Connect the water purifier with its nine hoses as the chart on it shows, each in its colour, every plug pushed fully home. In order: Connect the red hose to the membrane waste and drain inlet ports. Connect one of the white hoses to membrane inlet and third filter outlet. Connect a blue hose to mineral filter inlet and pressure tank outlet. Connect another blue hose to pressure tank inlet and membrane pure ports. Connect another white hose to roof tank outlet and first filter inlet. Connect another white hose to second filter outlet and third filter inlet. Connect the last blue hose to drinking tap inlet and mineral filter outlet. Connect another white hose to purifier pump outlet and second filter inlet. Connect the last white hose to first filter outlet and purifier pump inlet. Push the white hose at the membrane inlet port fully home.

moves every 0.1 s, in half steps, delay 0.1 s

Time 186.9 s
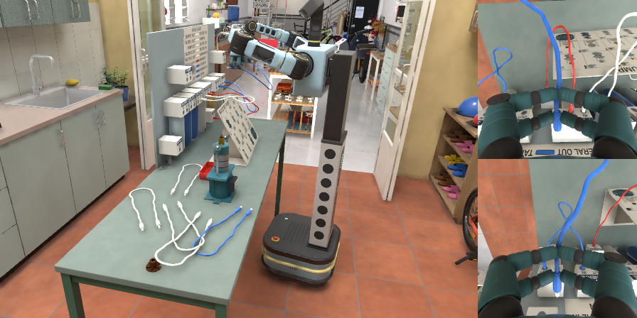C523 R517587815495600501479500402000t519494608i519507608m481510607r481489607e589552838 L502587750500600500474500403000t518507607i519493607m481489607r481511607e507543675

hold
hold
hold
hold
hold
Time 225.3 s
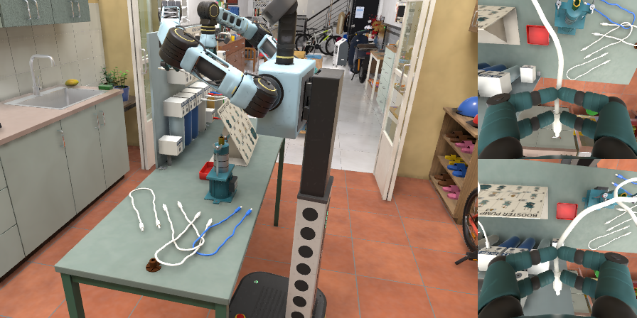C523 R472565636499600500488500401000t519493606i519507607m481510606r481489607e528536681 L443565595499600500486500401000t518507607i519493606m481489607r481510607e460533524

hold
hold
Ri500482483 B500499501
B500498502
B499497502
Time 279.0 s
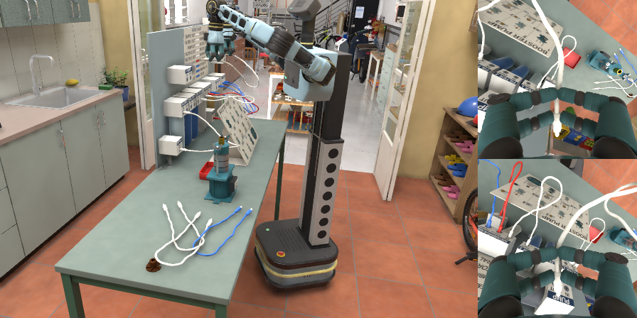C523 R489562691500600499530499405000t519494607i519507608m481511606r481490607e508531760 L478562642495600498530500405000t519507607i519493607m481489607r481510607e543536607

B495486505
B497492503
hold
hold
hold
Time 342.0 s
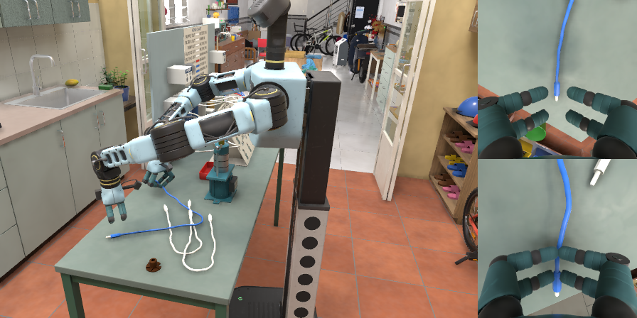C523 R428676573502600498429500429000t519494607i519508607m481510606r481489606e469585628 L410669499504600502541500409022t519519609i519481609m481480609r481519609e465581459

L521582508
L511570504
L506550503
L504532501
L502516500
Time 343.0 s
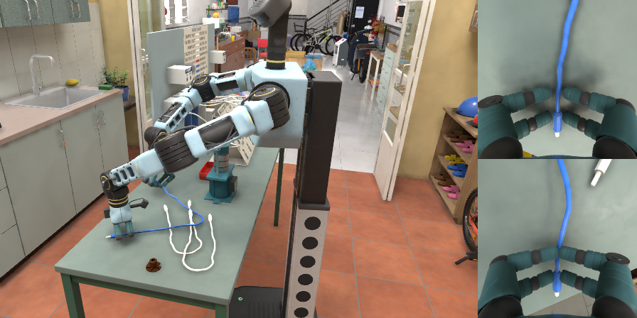C523 R428676574502600498429500429000t519494607i519508607m481510606r481489606e469585628 L413685501503600501540500408011t519513608i519486608m481486607r481514607e466591464

Lt500496501i500504501m500503502r500497502
Lt500496501i500504501m500498502r500502502
Lt500496501i500504501
Lt500496501i500504501
Lt501500500i500501500m500499501r500501501
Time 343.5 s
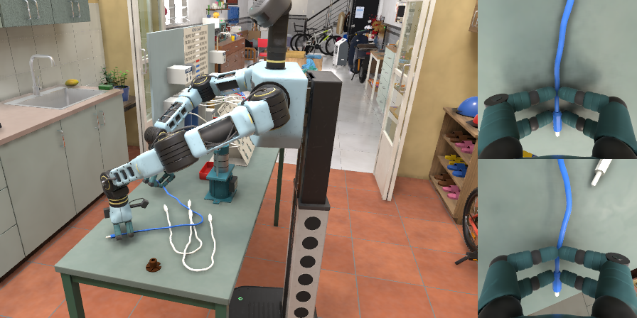C523 R428676574502600498429500429000t519494607i519508607m481510606r481489606e469585628 L413684501503600501540500408001t518508609i519491609m481487608r481513608e466590464

L504512499t500495496i500509494m500508496r500492496
Lt500490491i500516486m500516489r500484489
Lt500487488i500520481m500520484r500480484
Li500519482m500518485r500482485
hold
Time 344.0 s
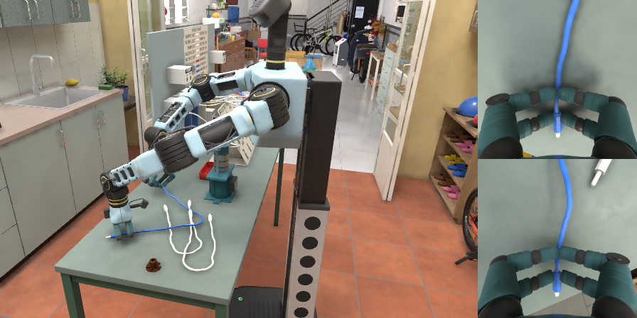C523 R428676574502600498429500429000t519494607i519508607m481510606r481489606e469585628 L413685501503600501540500408000t519507607i519493607m481489606r481511606e466591464

hold
hold
R500498500 L504498499
R500494498 L507482497
R505482497 L507458495e498472481
R509464494m500482485e497476507 L509430494e500456467
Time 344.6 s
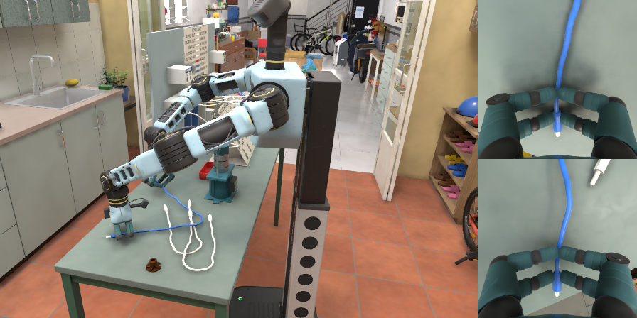C523 R428676573503600498429500429000t519494607i519508607m481510606r481489606e469585628 L413684501504600501540500408000t519507607i519493607m481489606r481511606e466590463

R516442491e496466511 L514410492e504448460
R518424489e497458514 L518400491e509446455
R521412488i500481483e499458516 L519396487
R521406486e499456514 L521394486
R523404484e501454515 L521394484i500518483
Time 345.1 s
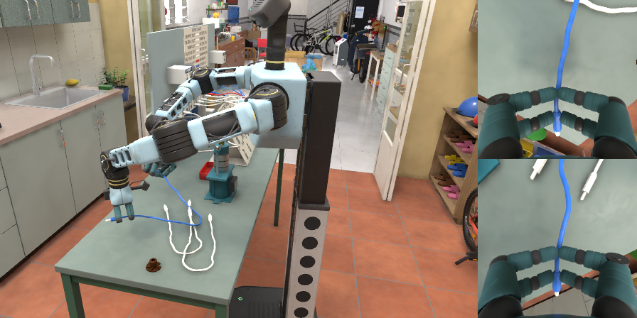C523 R431662571502600498429500429000t519494607i519508607m481510607r481488607e468578631 L415665499503600501539500408000t519507607i519493607m481489606r481510606e468579454

R524404482m500482484r500519484e502454513 L523396484
R526404481e500454508 L526396483
R526404481e501456504 L528396481e512474478
R526402481e502454500 L530396479e527464464
R528404481 L528398479e528464469
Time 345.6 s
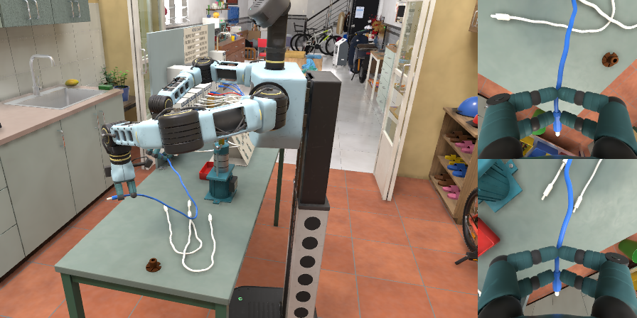C523 R436641567502600498429500429000t519494607i519508608m481510607r481489607e469568634 L420643495503600501539500408000t519507607i519493607m481489606r481510606e473570445

R526410481i500481482 L528402481e525466474
R523420484 L526410483e522470480
R519438487 L521430486
R514456492 L514450490
R509474496 L509472496
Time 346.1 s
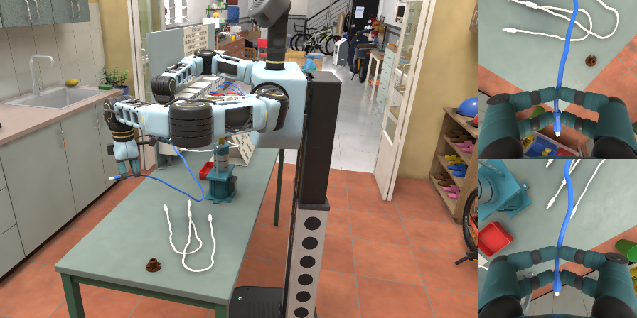C523 R440624563502600498429500429000t519494607i519508608m481510607r481489607e470559634 L425625491503600501540500408000t519507607i519493607m481489606r481510606e479563438

L504486499
hold
hold
L504498503
hold
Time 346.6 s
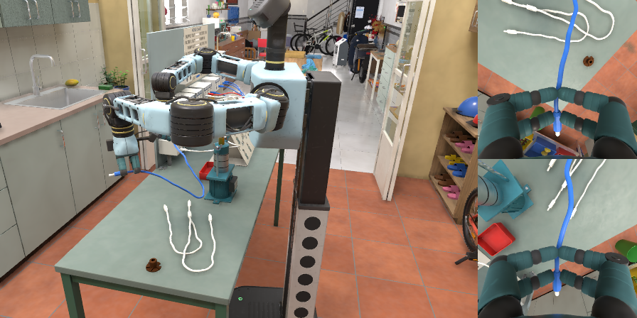C523 R441622563502600498429500429000t519494607i519508608m481510607r481489607e470558634 L426622490504600501539500408000t519507607i519493607m481489606r481510606e480562438

R500498502500498500500 L504496503
R491492504498492500500 L499486506
R480482508498486500500 L498472512
R472466519498474502500 L503454527
R468448530497462506500 L512436545500502500500
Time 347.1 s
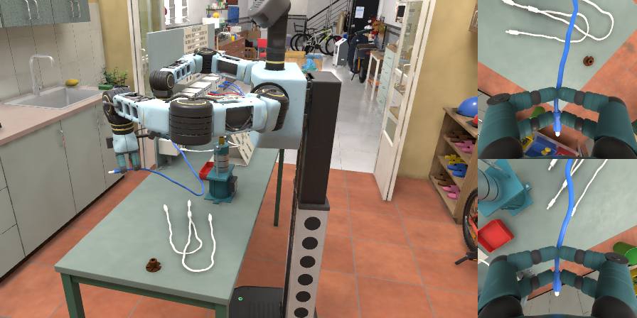C523 R439620563503600497433500426000t519494607i519508608m481510607r481489607e470558634 L425619491504600501540500408000t519507607i519493607m481489606r481510606e480561438

R473424546492448511500 L527418570
R484404560488440512500 L540404589500502502500e475456536
R504388574481436515500 L555398606e471450545
R522378586477434514500 L564398614e469446555
R534374590473434513500 L569400619500502500500e467446565
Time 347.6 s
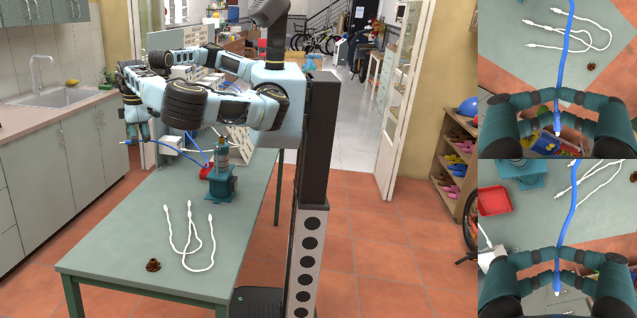C523 R434602574497599488468488406000t519494607i519508608m481510607r481489607e475554643 L432601508502600501538500408000t519507608i519493607m481489606r481510606e475554444

R539372593471434511500 L571402619e469440576
R540374591470436508500 L571402619500502500500e472440584
R538376587469436504500 L571402619e476440593
R534390576471442501500 L571402618502502500500e483440599
R530404565476450499500 L569404615502502500500e493440602
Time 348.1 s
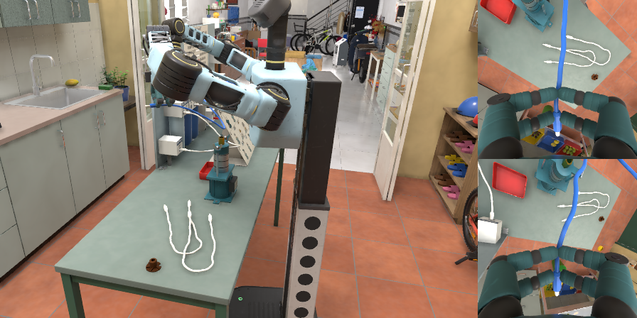C523 R442575593501594466516466407000t519494607i519508608m481510607r481489607e491553660 L446580533501600500538499407000t519507608i519493607m481489606r481510606e469542460

R523430547482462499500 L564414604e500446598
R516450532488474498500 L554426588502502500500e505454589
R509472516494486497500 L542444565
L530460544
L518478524
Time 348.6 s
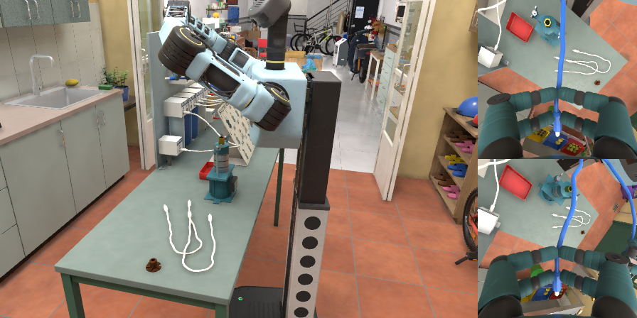C523 R446562602510590457536456418000t519494607i519508608m481510607r481489607e495552662 L458564553501600500536500407000t519507608i519493607m481489606r481510606e469530479

hold
L504496501
hold
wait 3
R503498496
R503498494 L502500492
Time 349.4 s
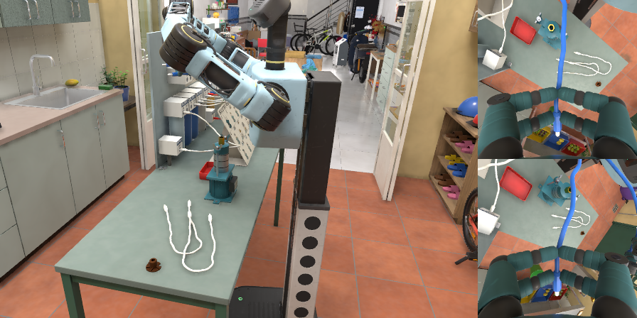C523 R446562602511590457535456417000t519494607i519508608m481510607r481489607e495552662 L459562556501600501536500407000t519507608i519493607m481489606r481510606e470529483

hold
R503498494
hold
hold
hold
B500499500
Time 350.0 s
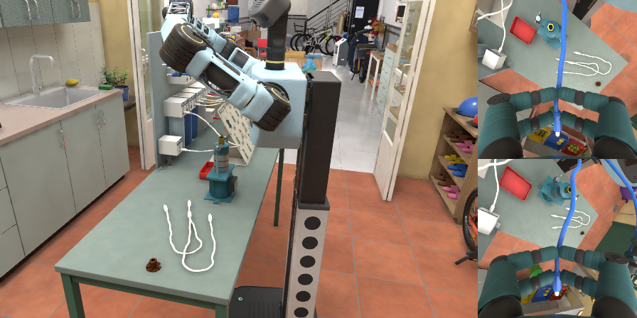C523 R446562602511590457535456417000t519494607i519508608m481510607r481489607e494552662 L459562555501600501536500407000t519507608i519493607m481489606r481510606e470529482

B498496501
B496492502
B494487504
B492481505
L505498503 B489476506
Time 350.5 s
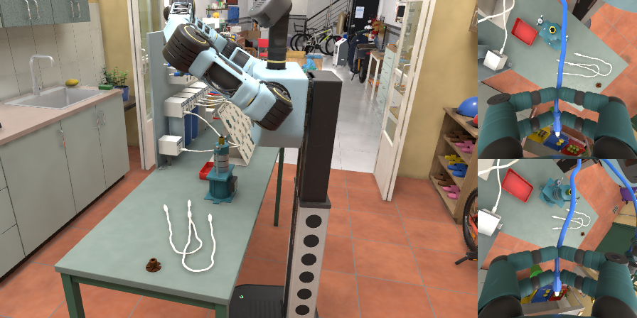C523 R447562604511590457536456418000t519494607i519508608m481510607r481489607e495552665 L461562558501600501537501407000t519507608i519493607m481489606r481510606e472529485

B487471508
B485467509
B483462510
B481458511
B480455512
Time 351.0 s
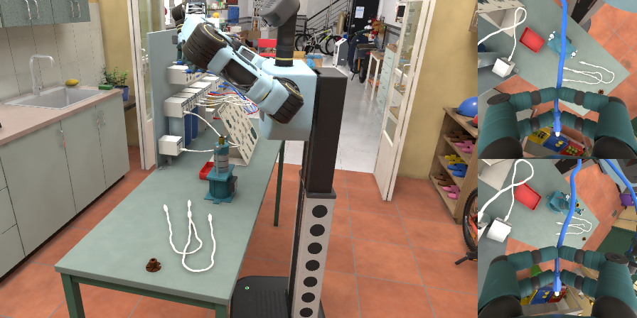C523 R454562619513590458539456419000t519494607i519508608m481510607r481489607e500552679 L469562572501600501540500408000t519507608i519493607m481489606r481510606e482529499

B479451513
B477448513
B475445514
B474442515
B474440516
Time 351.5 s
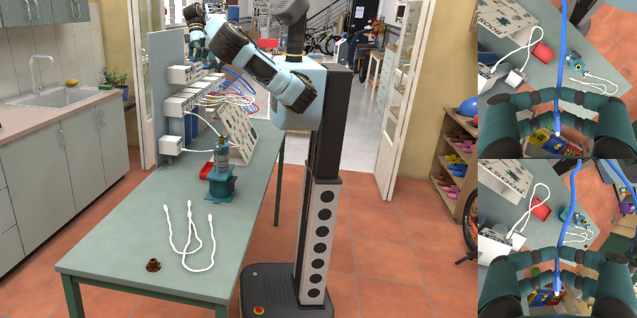C523 R464562642515590458543456421000t519494607i519508608m481510607r481489607e506552704 L482562596501600501545500411000t519507608i519493607m481489606r481510606e497529522

B473439516
B472437517
B472436517
B472435517
B472435517
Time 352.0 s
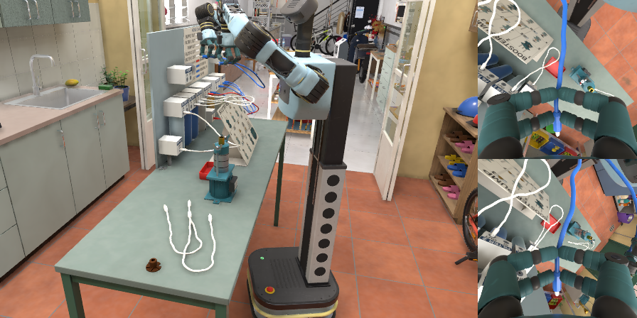C523 R475562670517590459548456424000t519494607i519508608m481510607r481489607e513552734 L495562626501600501550500413000t519507608i519493607m481489606r481510606e515529552

B472436517
B472437517
B472437516
B473439516
B474441516
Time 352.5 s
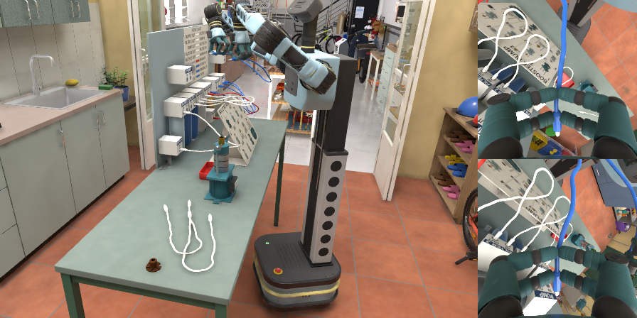C523 R483562700520590460552456427000t519494607i519508608m481510607r481489607e517552766 L506562657501600501556500417000t519507608i519493607m481489606r481510606e531529585

B475443515
B476446514
B478449513
B479453512
B481456512
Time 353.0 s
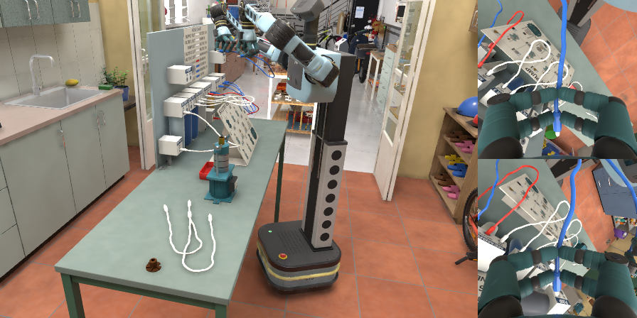C523 R489562725522590461556456430000t519494607i519508608m481510607r481489607e519552794 L514562684501600501560500420000t519507608i519493607m481489606r481510606e543529614

B482460511
B484464509
B486469508
B488473507
B490478506
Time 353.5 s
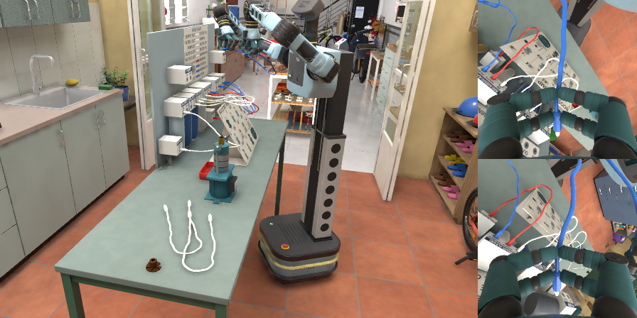C523 R492562743523590462559456432000t519494607i519508608m481510607r481489607e520552813 L519562702501600501563500422000t519507608i519493607m481489606r481510606e551529634

B492483505
B495489503
B497494502
L503500495500500500500 B499498499
B500499492
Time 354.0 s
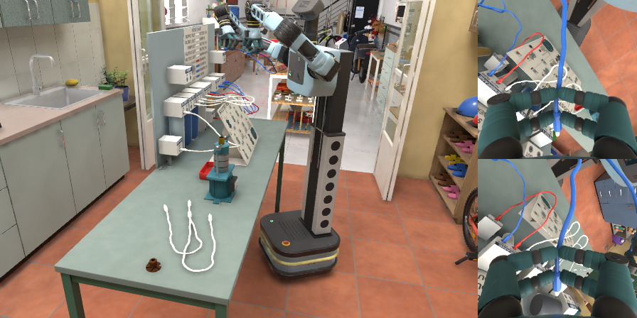C523 R493562749524590462560456433000t519494607i519508608m481510607r481489607e520552820 L521562708501600501564500423000t519507608i519493607m481489606r481510606e554529642

B501500481
B502500470
B502500459
B502500450
B502500442
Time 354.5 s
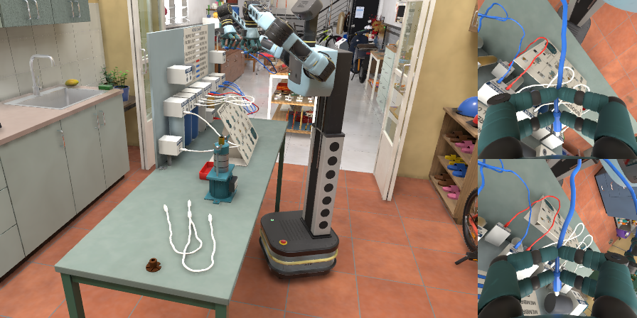C523 R495562760520590460552456427000t519494607i519508608m481510607r481489607e528552828 L518562717501600501555500417000t519507608i519493607m481489606r481510606e546529647

B503499434
B503499428
B503500425
B503500422
B504499421
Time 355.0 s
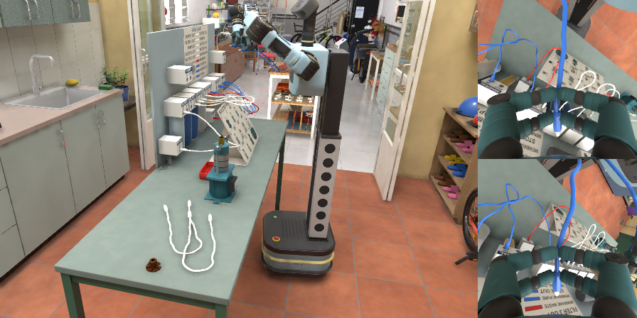C523 R506562788509590456532456416000t519494607i519508608m481510607r481489607e554552844 L517562740501600500532500405000t519507608i519493607m481489606r481510606e526529665

B504499422
B503499425
B503500429
L504498496 B503500434
R501498494 B502500441
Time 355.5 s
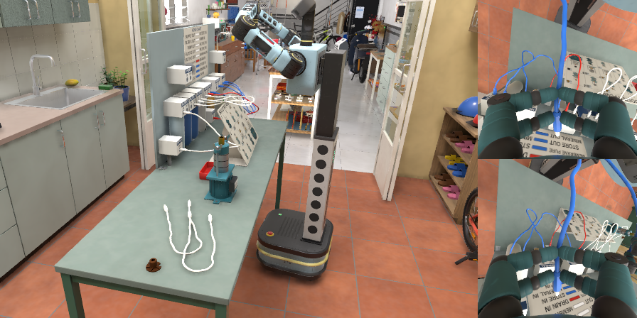C523 R525562814496589456507456411000t519494607i519508608m481510607r481489607e587552854 L522562765501600500504500400000t519507608i519493607m481489606r481510606e510529690

B502499450
B502499459
B501500469
B501500481
B501500492
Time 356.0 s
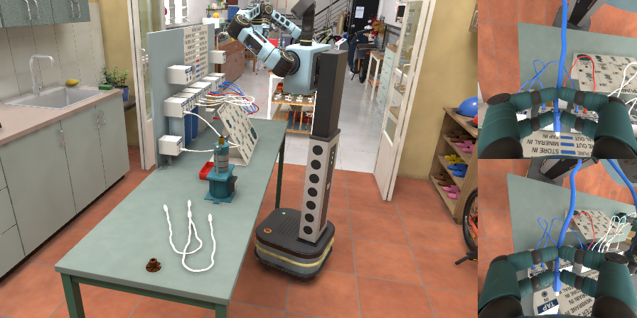C523 R539562826489589457492456411000t519494607i519508608m481510607r481489607e609552855 L528562778501600500488500401000t519507608i519493607m481489606r481510606e503529708

hold
hold
hold
hold
R501514497500502500500 L497510499
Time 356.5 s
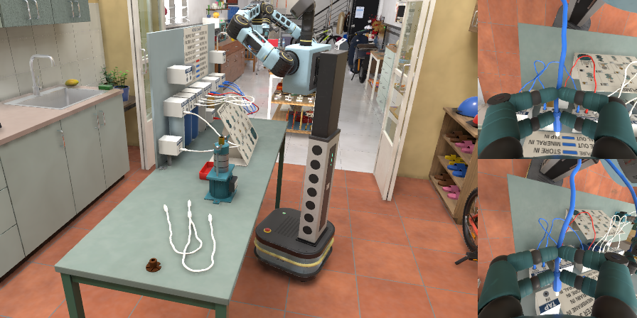C523 R539562826489590457492456411000t519494607i519508608m481510607r481489607e610552855 L528562778501600500487500401000t519507608i519493607m481489606r481510606e503529709

R499532496500504500500 L491526499500502500500
R496562493500506500500 L483550499
R496586493500510500500 L475570502500504500500
R496602493502512499500 L468598506500506500500
R496604493502512499500 L463616508500508500500e469550495
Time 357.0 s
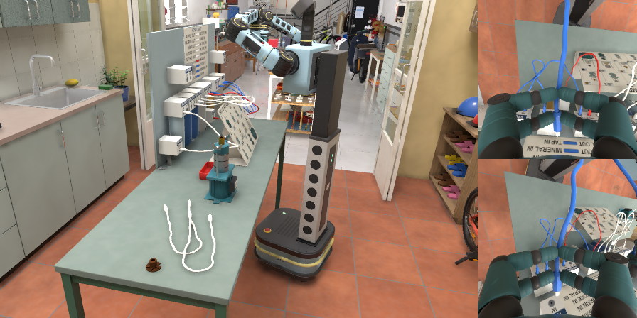C523 R538573825487590457488456411000t519494607i519508608m481510607r481489607e613556856 L525571779501600500486500401000t519507608i519493607m481489606r481510606e500532709

R498588492501510502500 L458632507500508500500e468556493
R498564494 L454638506501508502500e471560495
R501536496501504502500 L452640507503508501500e474562498
L447638506503508501500
L435626508
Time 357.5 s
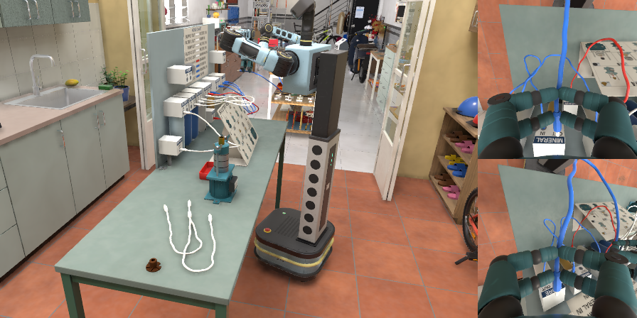C523 R537589825484590459483456412000t519494607i519508608m481510607r481489607e618562857 L515600782501600499480500402000t519507608i519494607m481489606r481510606e494544708

L426610511501506502500r500482485
L416588512
L413570511
L417546510t500486487m500518484r500482484
R501498496 L428528506e499514504
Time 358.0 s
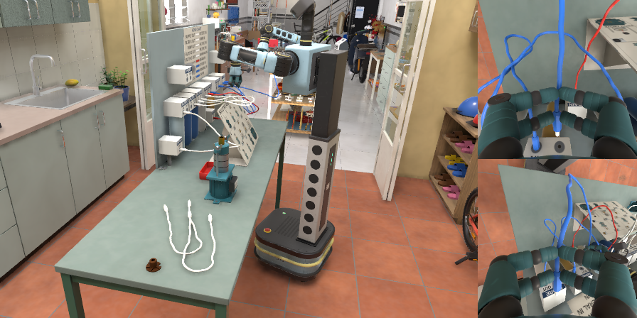C523 R537589825484590459483456412000t519494607i519508608m481510607r481489607e619562857 L499621785501600499477499403000t519508609i519494607m481489607r481510607e491557709

L449514504
L467506502
hold
hold
hold
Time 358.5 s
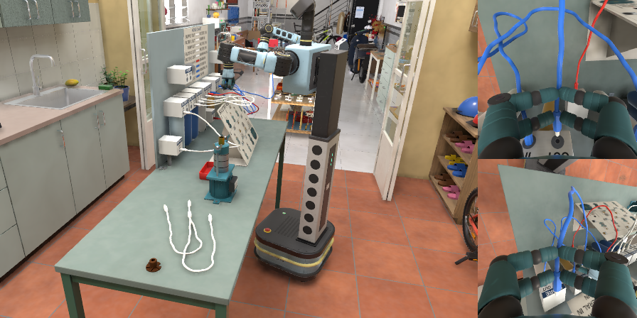C523 R537589825484590459483456412000t519494607i519508608m481510607r481489607e619562857 L490624786501600499477500403000t519508609i519494607m481489607r481510607e491559710

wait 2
L497498497501500497500
L493498498500500494500
L487498500499500492500
L484498501
L482498502
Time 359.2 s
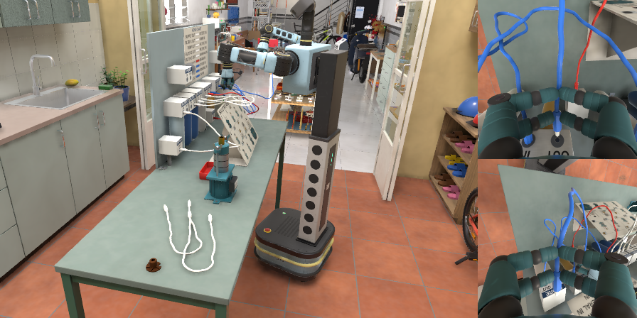C523 R537589825484590459483456412000t519494607i519508608m481510607r481489607e619562857 L489623786504600499477500403000t519508609i519494607m481489607r481510607e491559710

L482498502
L482498502
L484498501
L484500501
L482500502
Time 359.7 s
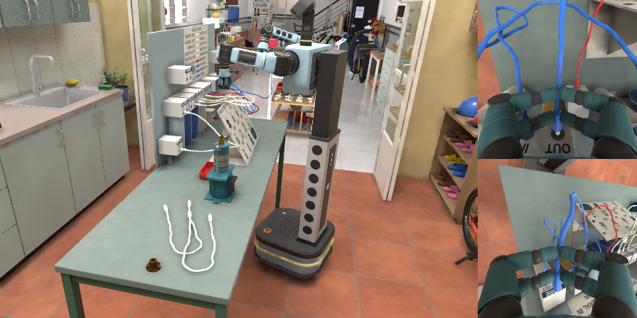C523 R538589825484590459483456412000t519494607i519508608m481510607r481489607e619562857 L485623787505600499477500403000t519508609i519494607m481489607r481510607e491560711

L484502501
L485500500
L485500499
L483500499
L481500500
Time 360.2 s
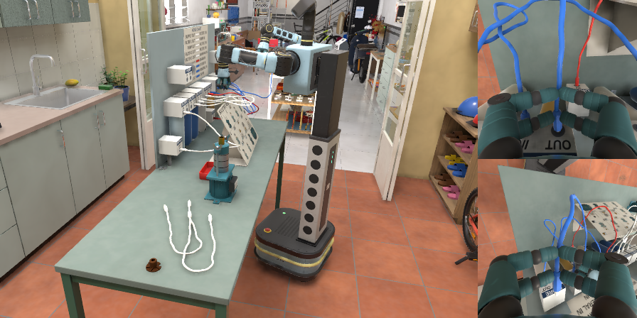C523 R538589824484590459483456412000t519494607i519508608m481510607r481489607e618562857 L484623787504600499477500403000t519508609i519494607m481489607r481510607e491561712

L482500502
L482500502
L484500501
hold
L485500500
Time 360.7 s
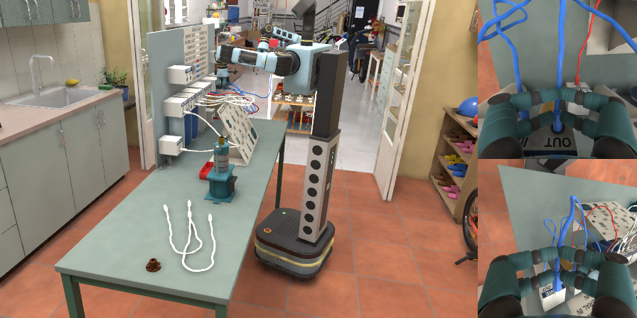C523 R538589824484590459483456412000t519494607i519508608m481510607r481489607e618562857 L483623787504600499477500403000t519508609i519494607m481489607r481510607e491561713

Ri500481481
R496500499499500498500
hold
hold
hold
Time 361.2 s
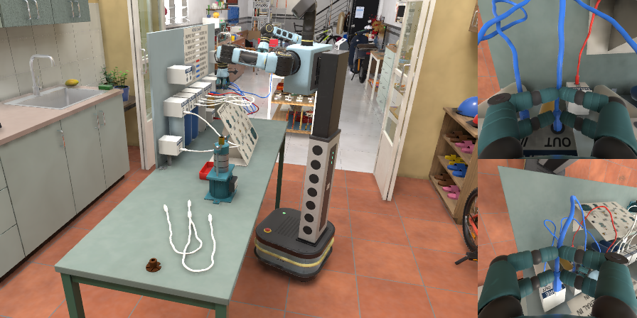C523 R538589825484590459482456412000t519494607i519508608m481510607r481489607e618562857 L483623787504600499477500403000t519508609i519494607m481489607r481510607e491561713

L493500498t500488489i500515486m500516486r500484486
L498500494t500496494i500505494m500508494r500492493
L500500494t500507499i500492501m500496500r500504500
Lt500511501i500487502m500492502r500508502
Lt500512502i500486503m500491502r500509502
L505496494t500506501i500492502m500492502
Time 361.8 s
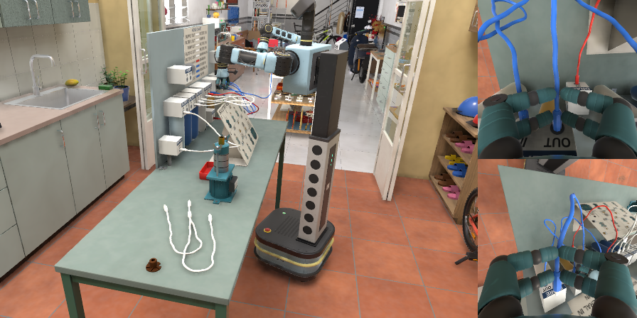C523 R537589825485590459482456412000t519494607i519508609m481510607r481489607e618562857 L482624787504600499477500403009t519513608i519488607m481486607r481514608e491561712

L511490494i500497501m500497501r500503501
L515486495m500500501
L531484492m500501500r500499500
L547480489501500502500m500501500
R497498497 L572476483
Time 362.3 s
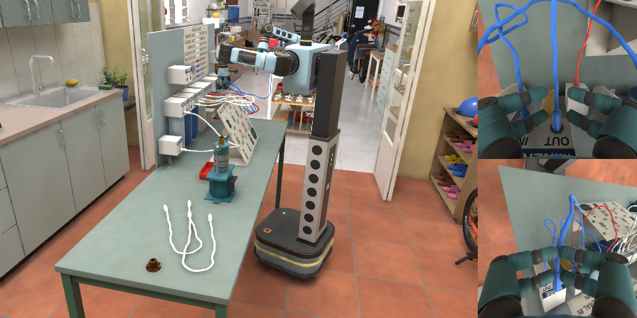C523 R537589825484590459482456412000t519494607i519508609m481510607r481489607e619562857 L485622787504600499477500403023t519519609i519481609m481480609r481520609e491560711

R495496497 L589472478501500502500
R480490498 L596462472501500502500e500468481
R463482501e455486498 L590450467499500503500
R436472504e433478494 L568428462
R414466506 L544412459498500501500
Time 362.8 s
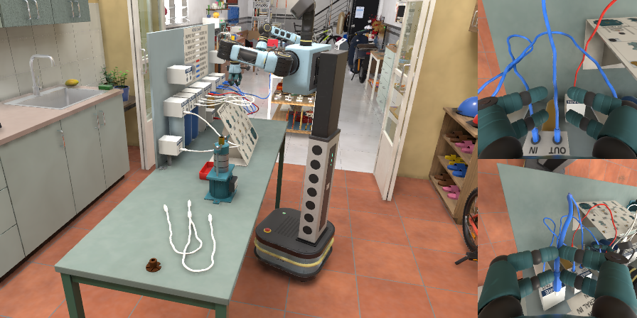C523 R534588825485590458482456412000t519494607i519508609m481510607r481489607e615561857 L502615783502600500477500403023t519519609i519481609m481480609r481519609e491554707

R392472505 L519404460
R379482503 L504408465
R382500498 L498424473
R392516497503502501500 L496444480
R414528494 L498468488
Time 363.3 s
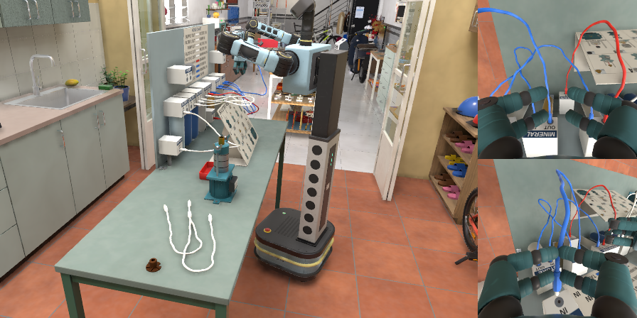C523 R512583827486590458482456412000t519494607i519508609m481510607r481489607e593557853 L507597775501600500477500403023t519519609i519481609m481481609r481519609e491546700

R435532493
R460528492 L503494497500500500500
R477520495
R491510497
L501500497
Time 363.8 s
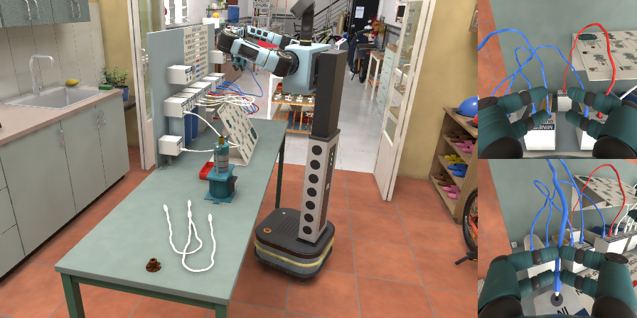C523 R498589826485590459482457412000t519494607i519508609m481510607r481489607e581558847 L506593774501600499477500403023t519519609i519481609m481481609r481519609e492545699

hold
hold
hold
R501498497
hold
L504498499
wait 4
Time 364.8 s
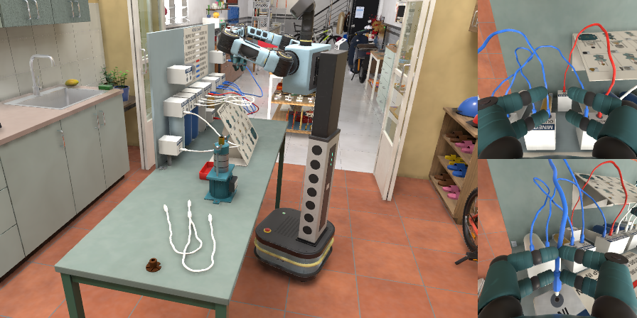C523 R498589826485590459482457412000t519494607i519508609m481510607r481489607e581559847 L506593774501600500477500403023t519519609i519481609m481481609r481519609e492545700

R498498501500496500500
R494496502500494500500
R490496501
R486498502
R485498500
R484498501
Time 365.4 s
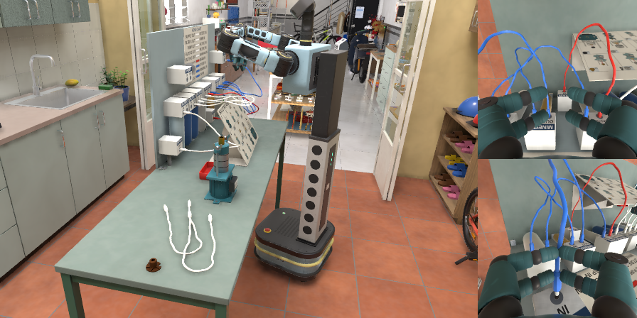C523 R496589827486590458484457411000t519494607i519508609m481510607r481489607e578558845 L506593774501600500477500403023t519519609i519481609m481481609r481519609e492545700

R485498500
R485498500
R484500501
R485500500
R489500499
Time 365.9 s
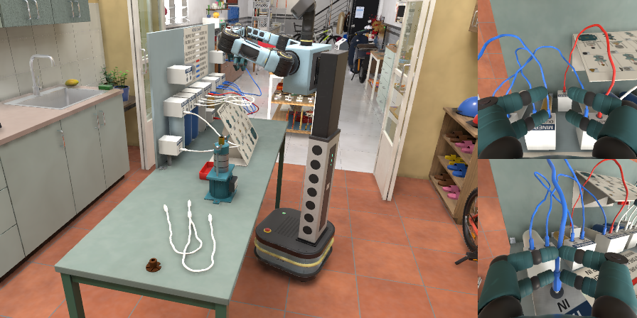C523 R493589827486590459484457411000t519494607i519508609m481510607r481489607e575558842 L507593774501600500477500403023t519519609i519481609m481481609r481519609e492545700

R489500499
R487500500
R487500500
R485500500
hold
